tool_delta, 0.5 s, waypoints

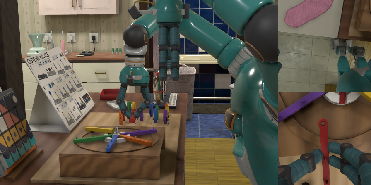R -23 340 1319, -5 100 1, -99 -5 11, 6, tips 0 -11 146, 12 12 147, -12 12 146. L 60 142 925, 0 100 0, 5 0 100, 126, tips 0 75 145, 12 -74 147, -12 -74 147. Base. Camera 466, 0 20 98, 100 2 0

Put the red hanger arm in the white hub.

R540534516499501501494t500513494i500490496m500490496 L500500500500500500500
